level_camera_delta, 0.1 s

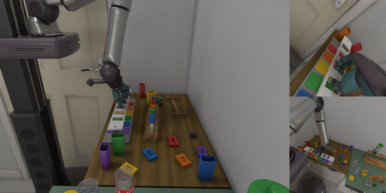R -111 422 813, 19 98 1, 1 -1 100, 20, tips 15 30 124, 23 65 125, 6 65 125, -10 43 56, -22 42 51. Camera 493, 0 42 91, 100 -1 0

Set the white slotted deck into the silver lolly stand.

R500502500500500500485t501514496i499493498m500492497r500500500l501500500
